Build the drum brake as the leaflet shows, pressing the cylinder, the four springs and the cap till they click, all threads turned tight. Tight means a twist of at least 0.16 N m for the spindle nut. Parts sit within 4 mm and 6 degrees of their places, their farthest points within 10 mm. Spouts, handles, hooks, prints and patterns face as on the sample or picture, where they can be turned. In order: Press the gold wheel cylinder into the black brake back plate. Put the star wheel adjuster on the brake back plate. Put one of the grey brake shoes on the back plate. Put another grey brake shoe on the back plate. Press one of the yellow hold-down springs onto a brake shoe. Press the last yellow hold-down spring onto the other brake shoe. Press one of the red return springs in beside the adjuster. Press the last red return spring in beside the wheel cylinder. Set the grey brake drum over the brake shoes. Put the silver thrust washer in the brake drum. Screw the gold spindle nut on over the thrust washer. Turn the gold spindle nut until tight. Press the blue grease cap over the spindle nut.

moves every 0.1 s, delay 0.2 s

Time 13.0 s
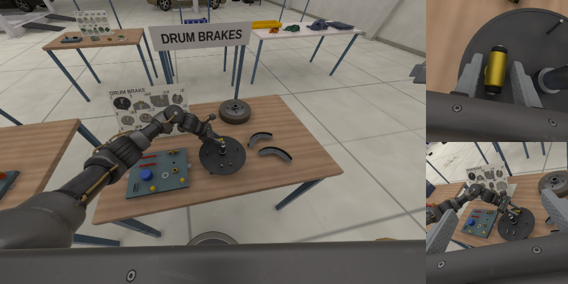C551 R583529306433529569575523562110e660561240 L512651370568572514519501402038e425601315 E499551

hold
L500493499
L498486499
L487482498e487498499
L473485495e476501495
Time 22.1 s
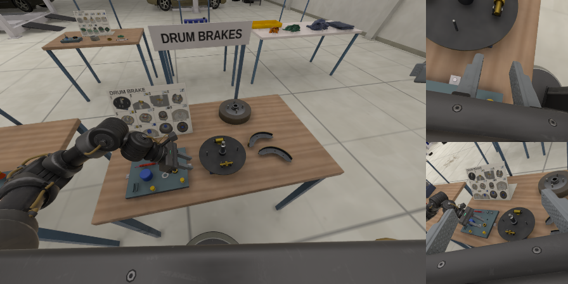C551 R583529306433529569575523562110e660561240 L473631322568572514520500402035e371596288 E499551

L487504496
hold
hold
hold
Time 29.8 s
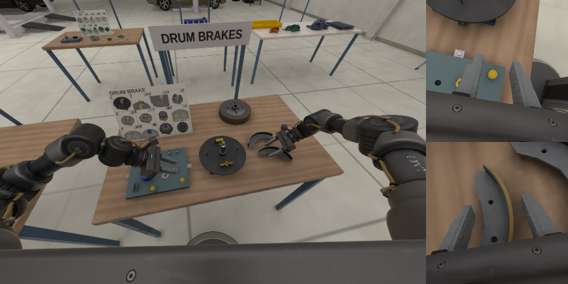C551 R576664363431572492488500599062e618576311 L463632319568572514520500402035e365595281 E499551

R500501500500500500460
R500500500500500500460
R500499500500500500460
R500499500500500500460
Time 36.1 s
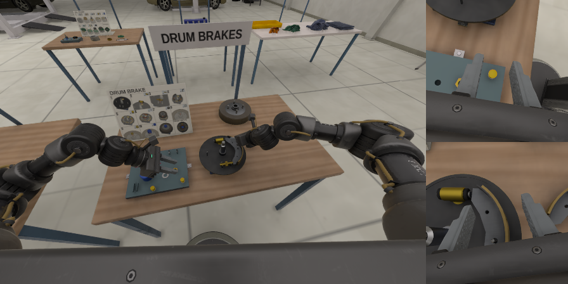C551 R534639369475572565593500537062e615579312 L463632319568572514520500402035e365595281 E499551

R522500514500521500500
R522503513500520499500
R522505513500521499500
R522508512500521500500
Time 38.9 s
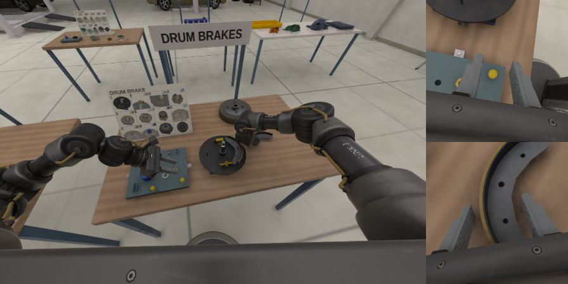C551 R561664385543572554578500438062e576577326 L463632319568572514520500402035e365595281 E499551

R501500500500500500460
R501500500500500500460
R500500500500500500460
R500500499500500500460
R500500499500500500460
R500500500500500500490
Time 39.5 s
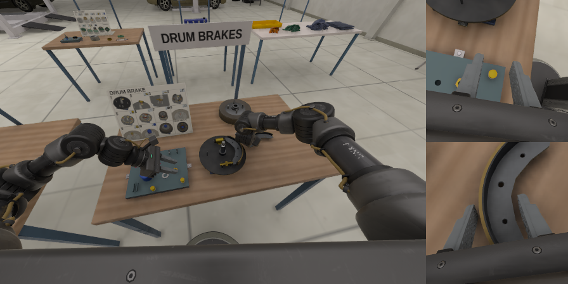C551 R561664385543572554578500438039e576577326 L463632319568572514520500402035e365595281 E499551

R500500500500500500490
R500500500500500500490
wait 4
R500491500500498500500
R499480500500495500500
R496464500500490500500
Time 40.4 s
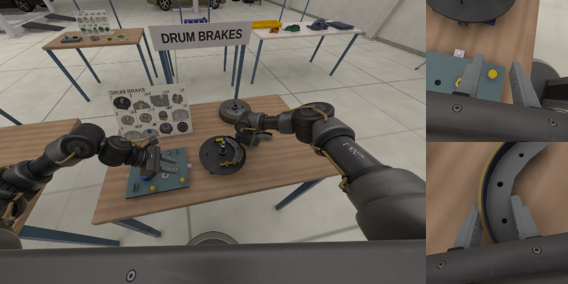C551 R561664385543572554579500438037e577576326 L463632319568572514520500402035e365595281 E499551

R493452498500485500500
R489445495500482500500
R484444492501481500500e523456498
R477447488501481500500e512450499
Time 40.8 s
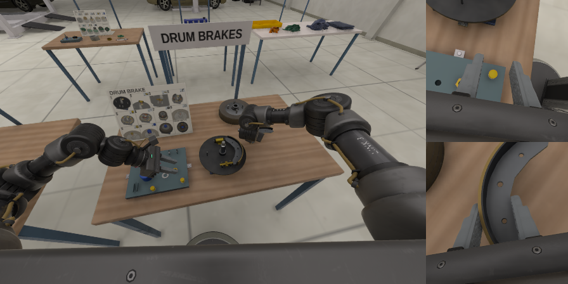C551 R560652384536572559586500449037e584568327 L463632319568572514520500402035e365595281 E499551

R471450484500480500500e506451499
R465457478500480500500e499455498
R460464474500481500500e491459498
R456472471500481500500e484470500
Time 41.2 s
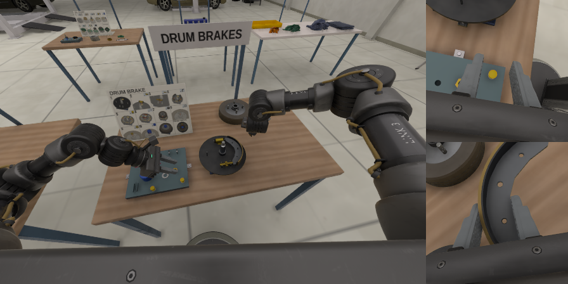C551 R550629379516572567597500476037e591545326 L463632319568572514520500402035e365595281 E499551

R452480468499480499500e482480501
R450489466500480500500e479491503
R449496465500480500500e477497504
R451505466500481500500e475505505
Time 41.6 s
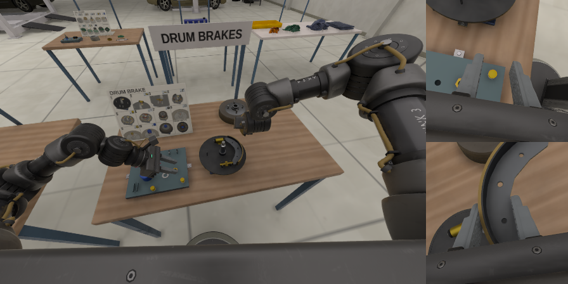C551 R532619367498572569600499503037e584536326 L463632319568572514520500402035e365595281 E499551

R451510466500480500500e475511505
R453518467500480500500e479519505
R456523468500481501500e486532505
R461531471500481501500e497545505
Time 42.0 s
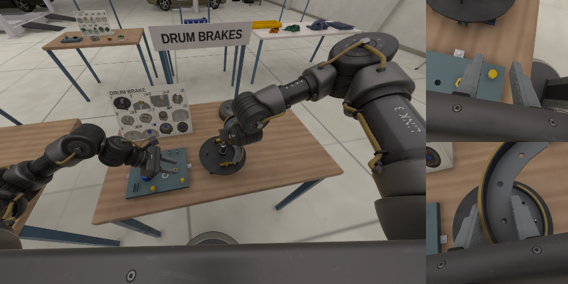C551 R512621353480572566595499530037e574540328 L463632319568572514520500402035e365595281 E499551

R469535476500482501500
R480533485500486500500
R490525493500490500500
R497514497
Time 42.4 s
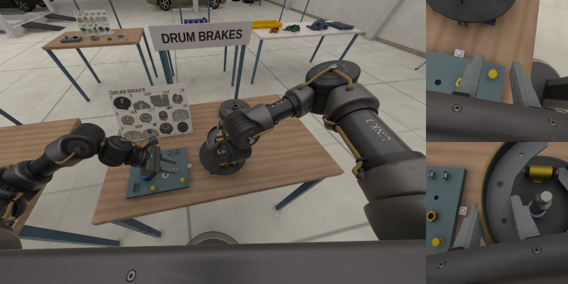C551 R498632343465573559586499551037e573553330 L463632319568572514520500402035e365595281 E499551

hold
hold
hold
R500500500501500501500
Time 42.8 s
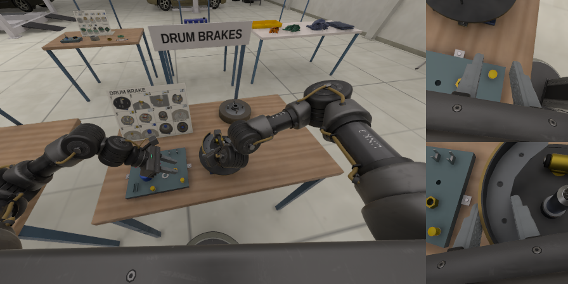C551 R495639341460573556581499559037e577562329 L463632319568572514520500402035e365595281 E499551

hold
hold
hold
R501504501
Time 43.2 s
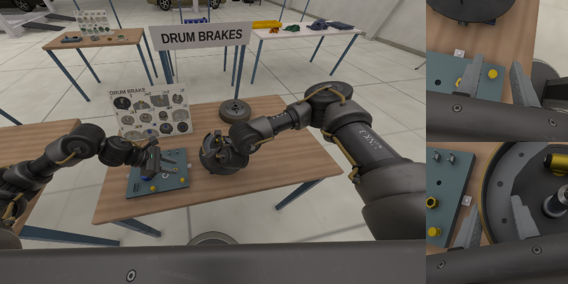C551 R495639341459572556581500559037e578563329 L463632319568572514520500402035e365595281 E499551

R501509502
R502513501
R502514501
R501517500
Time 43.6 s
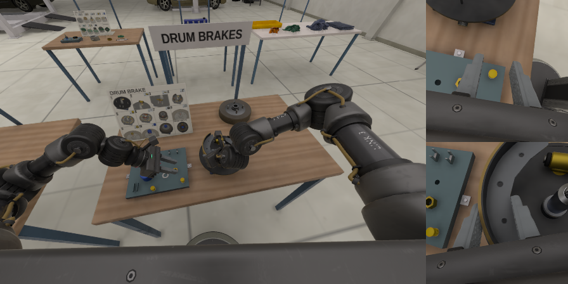C551 R496642342460572556581500559037e580566328 L463632319568572514520500402035e365595281 E499551

R500519500
R500518499e501511498
R501513500e500507498
R500506500e499504499
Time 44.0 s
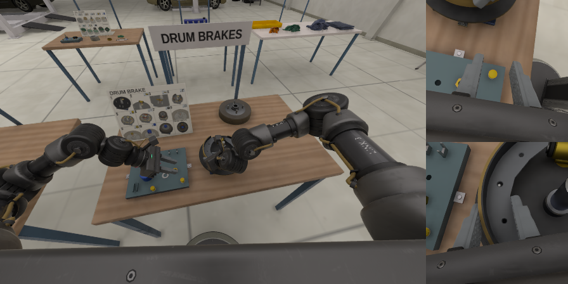C551 R496649342459572556581500559037e581572327 L463632319568572514520500402035e365595281 E499551

Re499502499
hold
hold
hold
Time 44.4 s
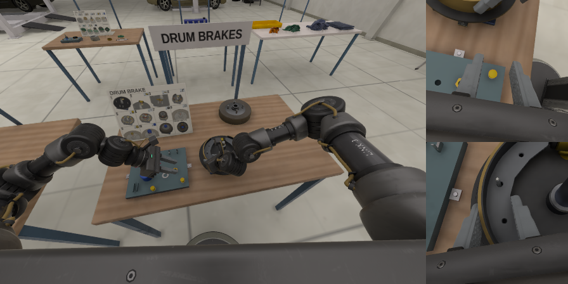C551 R496651342460572556581499559037e581572327 L463632319568572514520500402035e365595281 E499551

R500501500500500500518
hold
hold
hold
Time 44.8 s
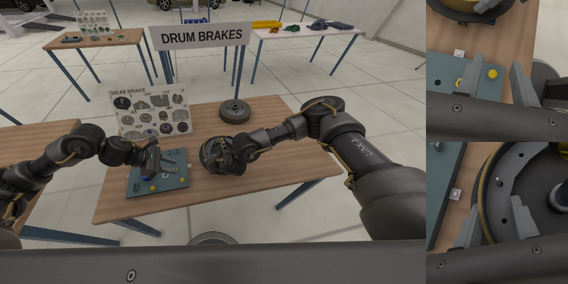C551 R496651342460572556581499559043e581572327 L463632319568572514520500402035e365595281 E499551

hold
hold
hold
hold
R500492500 L501506499500497500500
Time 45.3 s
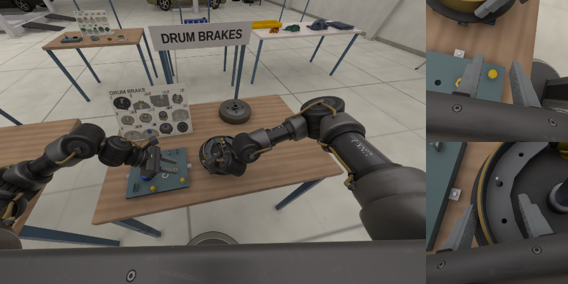C551 R496651342460572556581499559055e581573327 L463632319568572514520500402035e365595281 E499551

R500483499500500500470 L503512499500493500500
R501475496500499500500 L504520497500489500500
R504471491500497500500 L504525497500486500500
R514463491500495500500 L504528497500484500500
R525458495500493500500 L504528498500484500500
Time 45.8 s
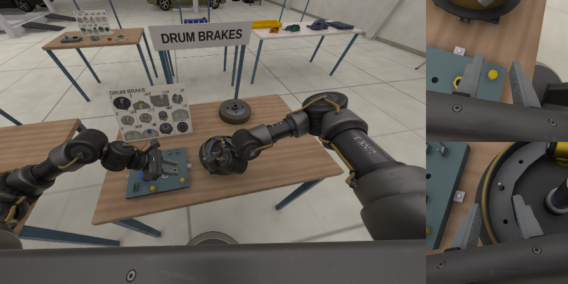C551 R496644341459572556580500560028e581566328 L464638319566572521531500405035e366600276 E499551

R535461507500491500500 L503524498501487500500
R541470520500491500500 L501518499501490500500
R544479530500491500500 L500510500500494500500
R544486536500491500500e561494470
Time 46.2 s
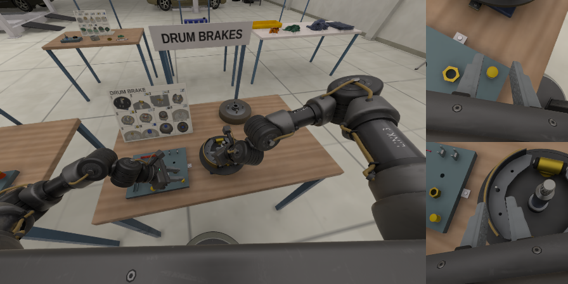C551 R507629341454572552574499567025e601555323 L466648318561572534549500413035e367609269 E499551

R541491539500491501500e550497472
R540495541500491501500e538497476 L500500500
R540499541500491500500e528500481
R540501542500491500500e519500486
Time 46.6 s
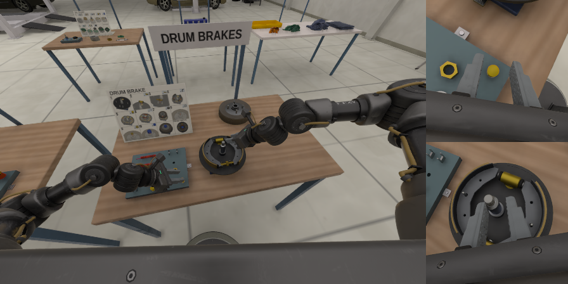C551 R522624353448572546566500575025e617554314 L465650318559572536552500414035e367609268 E499551

R539503542500491500500
R539505543500491500500
R538507543500491500500
R536509542500491500500
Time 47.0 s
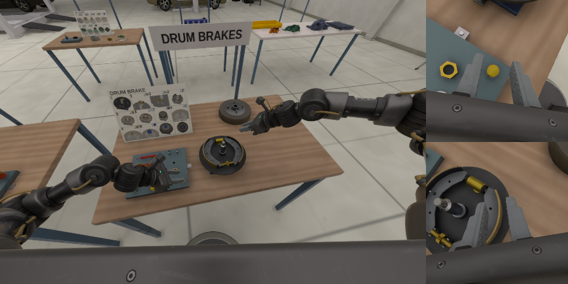C551 R538624370443572539556500583025e626554308 L465650318559572536552500414035e367609269 E499551

R535511541500492500500
R533512539500493500500
R525513530501494500500
R516512520501496500500
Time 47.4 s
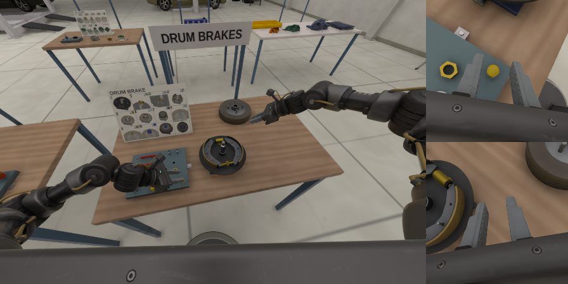C551 R554628389438572530544500590025e620556313 L465650318559572536552500414035e367609269 E499551

R508507510
hold
R501500500500500500500
hold
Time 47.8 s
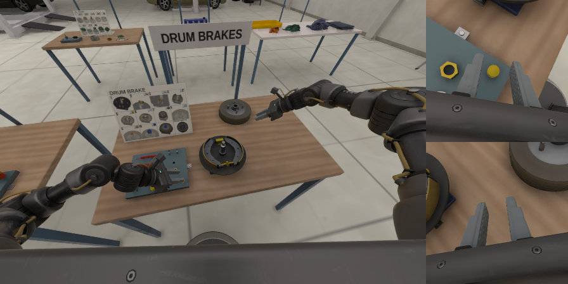C551 R560632396436572527539500592025e615558315 L465650318559572536552500414035e368609268 E499551

hold
hold
L502506501
L505512503
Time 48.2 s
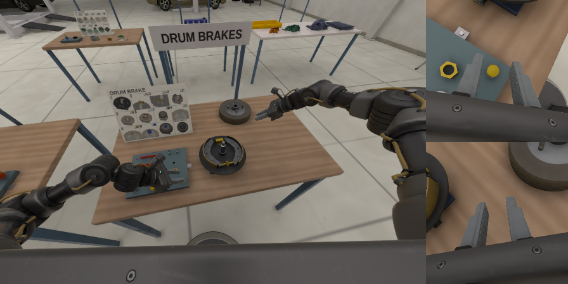C551 R560632396436572527539500592025e615559316 L465650318559572536552500414035e368609269 E499551

L505519503
L504522503
L501521501
L500515500
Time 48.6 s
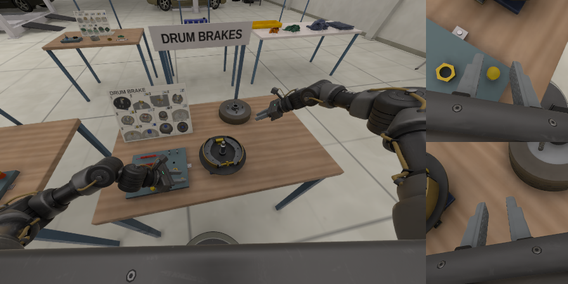C551 R560632396436572527539500592025e615559316 L467655319559572536552500414035e370614266 E499551

hold
L500502499
L500500500
L500500500500500500465
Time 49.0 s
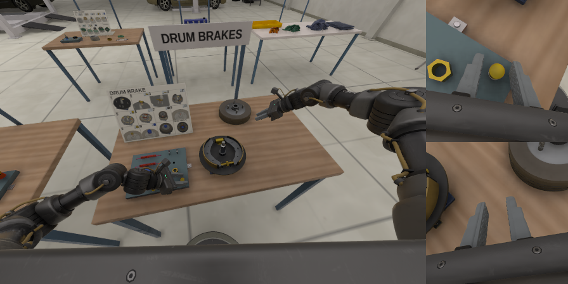C551 R560632396436572527539500592025e615559316 L467660320559572536552500414035e371616264 E499551

hold
L500500500
hold
hold
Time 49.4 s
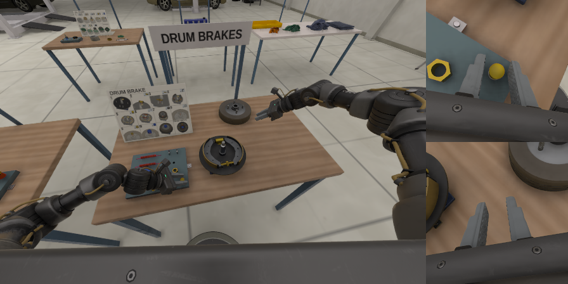C551 R560632396436572527539500592025e615559316 L467660319559572536552500414018e371616264 E499551

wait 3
L501492500500501500500
L503482502500502500500
L510471510500505500500
R500500500 L518466518500509500500
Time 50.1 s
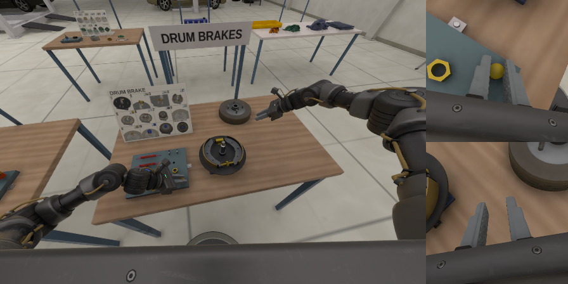C551 R560632396436572527539500592025e615559316 L468659320560572535551500414017e371614266 E499551

L527466527500511500500
L532470533500511500500
L535475536500511500500
L536479536500511501500
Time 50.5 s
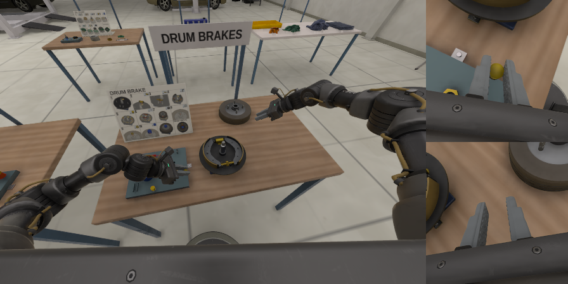C551 R560632396436572527539500592025e615559316 L474647326563572530542500409017e375610280 E499551

L536484536500511500500
L534489535500510500500
L526498527500508500500
L517503518500506500500
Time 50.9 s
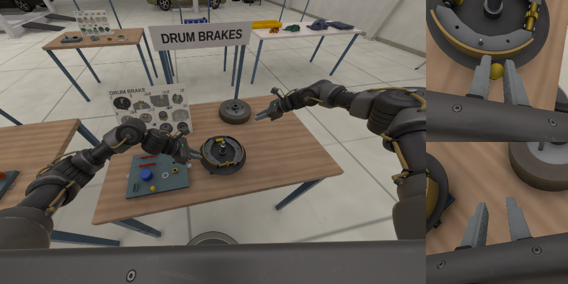C551 R560632396436572527539500592025e615559316 L488639340567572519528500404017e390604299 E499551

L508505508
hold
hold
hold
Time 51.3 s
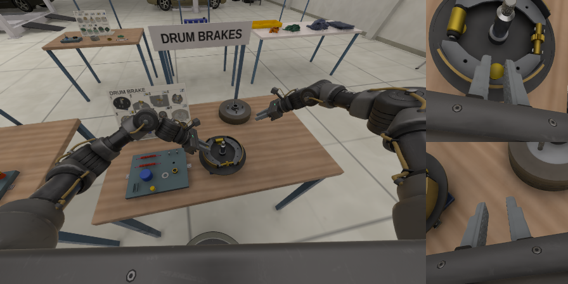C551 R560632396436572527539500592025e615559316 L496639348568572513519499402017e400602306 E499551

hold
L500504501
L501508501
L501510500
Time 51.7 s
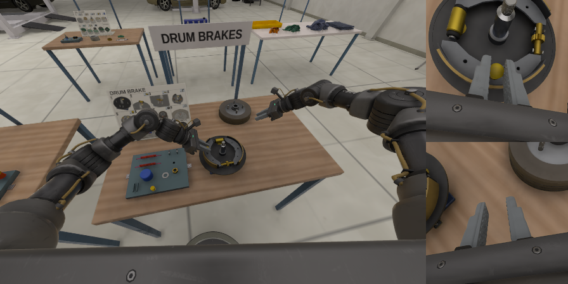C551 R560632396436572527539500592025e615559316 L496639348568572513519500402017e400602306 E499551

L500509500
L499510500
L499510500
L500511500
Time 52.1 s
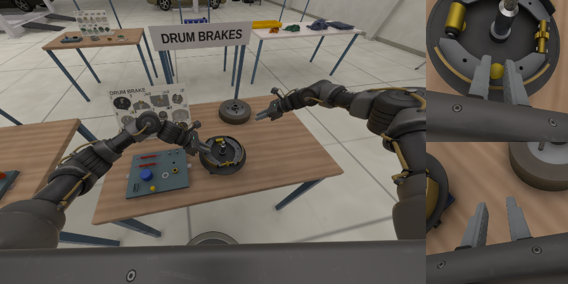C551 R560632396436572527539500592025e615559316 L496643349568572513519500402017e400604305 E499551

L501511500
L500505500
hold
L500502500500500501500
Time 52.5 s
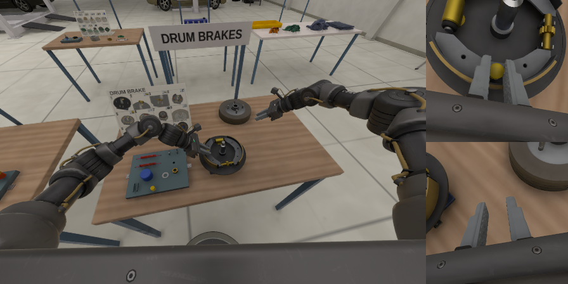C551 R560632396436572527539500592025e615559316 L496646349568572513519500402017e400605304 E499551

L500502500500500501500
hold
L500505500
L500509500
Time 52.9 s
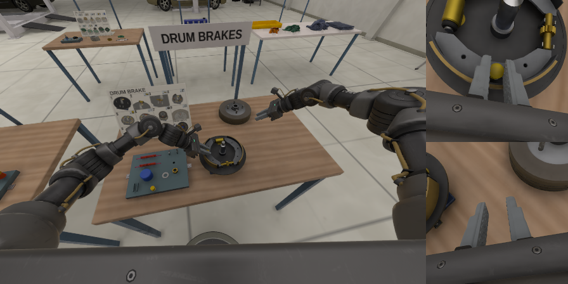C551 R560632396436572527539500592025e615559316 L496646349568572513519500402017e400606304 E499551

L500514500
L500519500
L500520500
L500521500
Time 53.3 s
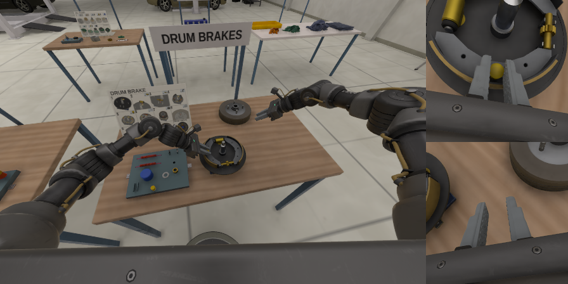C551 R560632397436572528539500592025e615559317 L497647350569571514519501402017e400606305 E499551

L500518500
L500513500
L500507500
L500501500
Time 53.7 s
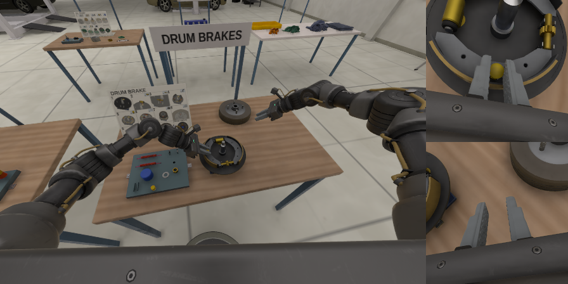C551 R560632397436572528539500592025e615559317 L496647350570570514519501402017e400607305 E499551

L500499500
L500498500
hold
hold
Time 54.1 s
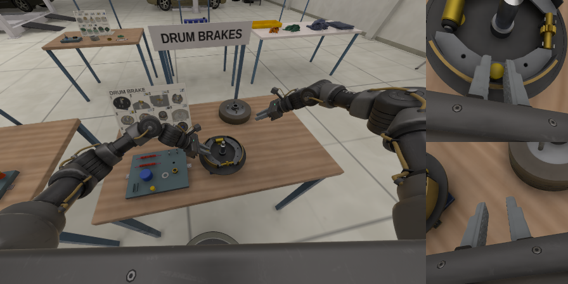C551 R560632396436572527539500592025e615559316 L496647349568572513519500402017e400605304 E499551

hold
L500498500500500500515
hold
hold
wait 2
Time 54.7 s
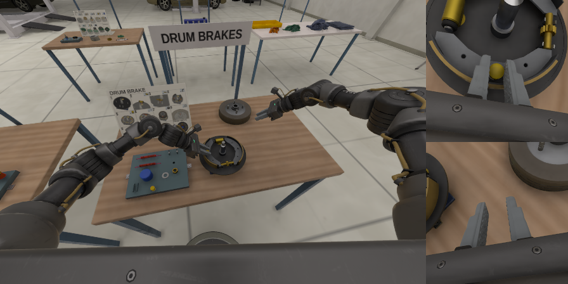C551 R560632396436572527539500592025e615559316 L496646349568572514519500402026e400605304 E499551

hold
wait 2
L500492500
L498485498500500501503
L485484490499501504500
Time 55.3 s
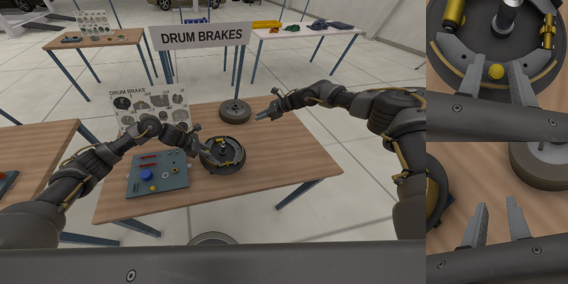C551 R560632396436572527539500592025e615559316 L496646349568572513519500402032e400605305 E499551

L470489481498502508500e478480502
L457494473498503511500e468472499
L449500467498504513500e462464497
L446504465498505514500e460461494
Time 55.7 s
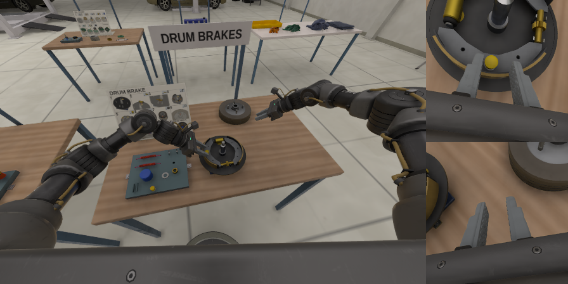C551 R560632396436572527539500592025e615558316 L489640344563577511518500402035e392597305 E499551

L446506465498505514500e465462493
L446507466498504514500e467464490
L446508465497504514500e470467488
L446510465498504514500e473468487
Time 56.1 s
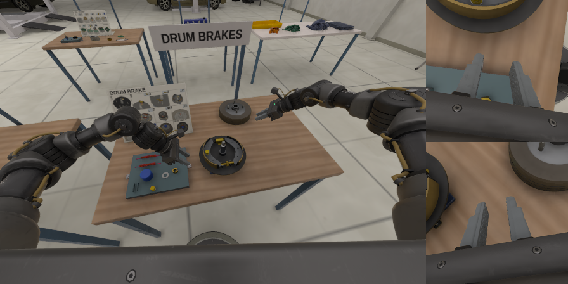C551 R560632396436572527539500592025e615559316 L470642332550586507512501401035e381586303 E499551

L447511466498504514500e477471487
L448512467498504514500e480474487
L451513470499504513500e484483486
L463514477499504511500e488490490
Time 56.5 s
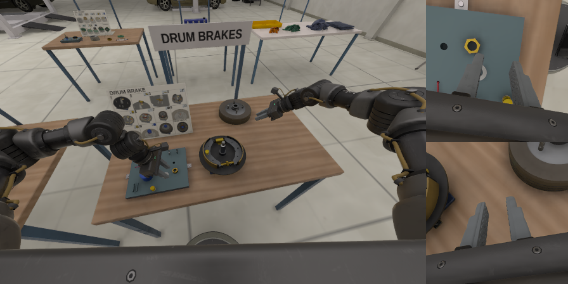C551 R560632396436572527539500592025e615559316 L446646317530595503507501400035e367571297 E499551

L476513484499503508500e494493496
L488508492e499494500
Le499497500
hold
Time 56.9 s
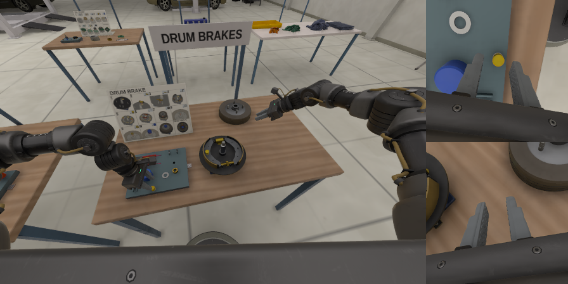C551 R560632396436572527539500592025e615559316 L433651309518598501502500400035e364568294 E499551

hold
L500500500
L500504500
L501509500
L502516500
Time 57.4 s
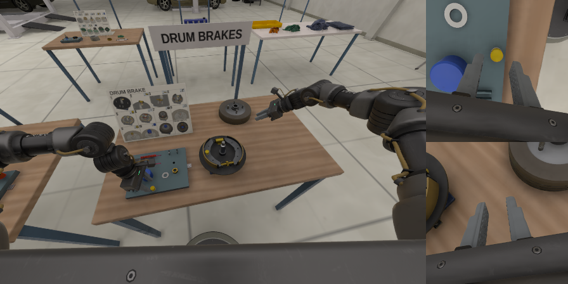C551 R560632396436572527539500592025e615559316 L432651308517599500502500400035e364568294 E499551

L501522500
L500522500
L500517500
L500510500
